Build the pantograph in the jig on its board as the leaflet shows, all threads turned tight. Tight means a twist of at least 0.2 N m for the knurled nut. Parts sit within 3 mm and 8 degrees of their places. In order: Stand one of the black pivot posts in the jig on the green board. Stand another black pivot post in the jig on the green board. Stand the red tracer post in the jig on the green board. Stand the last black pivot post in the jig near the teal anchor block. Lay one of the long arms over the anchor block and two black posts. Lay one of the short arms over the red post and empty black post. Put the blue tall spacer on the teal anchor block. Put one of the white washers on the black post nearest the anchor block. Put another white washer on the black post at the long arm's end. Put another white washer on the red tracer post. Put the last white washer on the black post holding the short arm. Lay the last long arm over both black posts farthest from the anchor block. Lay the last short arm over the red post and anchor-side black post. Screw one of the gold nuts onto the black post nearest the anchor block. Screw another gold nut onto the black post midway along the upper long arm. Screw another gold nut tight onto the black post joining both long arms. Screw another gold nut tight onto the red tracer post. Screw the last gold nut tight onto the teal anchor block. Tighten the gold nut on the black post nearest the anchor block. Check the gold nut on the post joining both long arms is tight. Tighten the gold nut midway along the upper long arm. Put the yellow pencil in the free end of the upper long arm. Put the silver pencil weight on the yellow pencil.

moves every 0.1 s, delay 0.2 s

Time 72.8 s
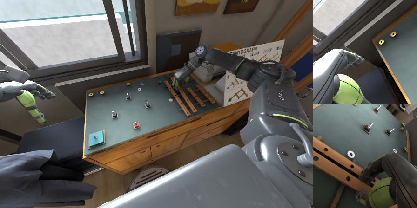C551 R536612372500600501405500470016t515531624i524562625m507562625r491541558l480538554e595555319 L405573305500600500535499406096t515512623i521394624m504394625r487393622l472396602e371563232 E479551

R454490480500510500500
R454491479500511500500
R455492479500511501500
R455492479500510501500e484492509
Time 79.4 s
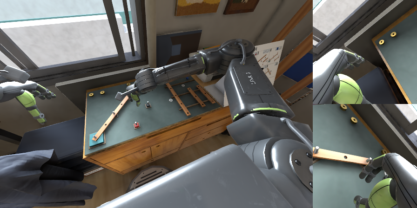C551 R476607341499600500442500581034t515522624i524571626m506571625r490540566l478539560e565541332 L406573306501600500535499406096t515512623i521394624m504394625r487393622l472396602e371563232 E479551

R552498511500530500500e526498491
R553499511499530499500
R551499510499530499500
R550500511500531499500
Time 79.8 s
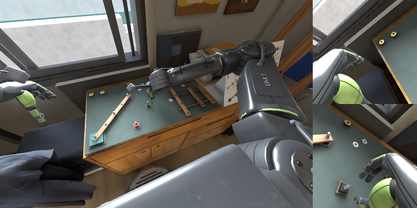C551 R498606346499600500483500599034t515522624i524571626m506571625r490540566l478539560e577541328 L405573306501600500535499406096t515512623i521394624m504394625r487393622l472396602e371563232 E479551

R551501511500532499500
R552501511500531499500e522501489
R552502510500531500500
R552502510500531500500
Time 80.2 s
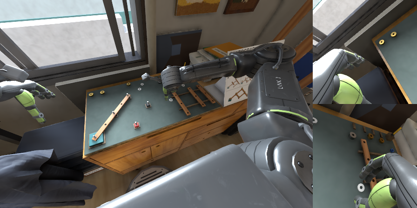C551 R520606350500600500529500596034t515522624i524571626m506571625r490540566l478539560e588542324 L405573306501600500535499406096t515512623i521394624m504394625r487393622l472396602e371563232 E479551

R553503511499532499500
R552503511499531499500
R551503510500531500500e515501488
R547503510501528500500
